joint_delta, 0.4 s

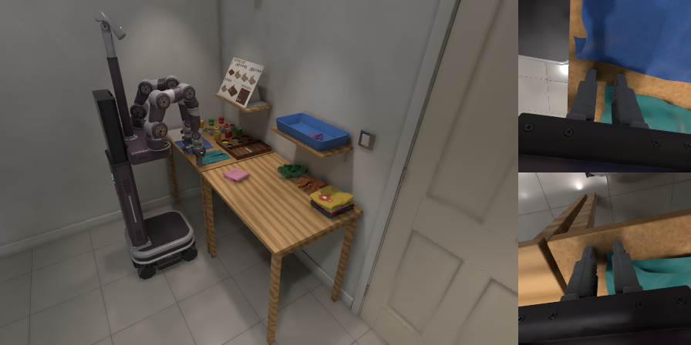R joints -10 17 55 105 43 3 -33, 315 -134 20, 1 4 -100, 0 100 4, 23. L joints -22 26 45 103 15 6 -82, 336 69 20, 0 -3 -100, 100 0 0, 22. Torso joints 681. Base. Camera -290 -1768 951, 48 72 -50, 84 -54 2

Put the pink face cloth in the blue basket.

R515479476545487501498504 L499461499540497502504502 B500500500
